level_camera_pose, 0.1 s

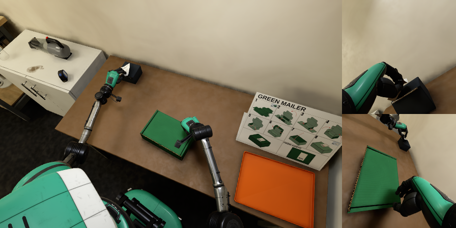R 24 889 380, 8 100 2, -47 2 88, 21, tips 15 29 124, 21 65 125, 4 65 125, -12 65 122, -28 67 110. L -366 916 802, 32 58 75, -23 81 -53, 0, tips 16 -45 122, 24 -55 124, 6 -54 124, -10 -43 56, -22 -42 51. Base. Camera 1027, -6 87 48, 100 7 0
R506722345508600502453502588021t500500500i500500500m500500500r500500500l500500500 L409729450532558575477581447000t500500500i500500500m500500500r500500500l500500500 B500500500

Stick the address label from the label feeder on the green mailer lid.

R506722345508600502453502588020 Lt500495498i499503499m500502499
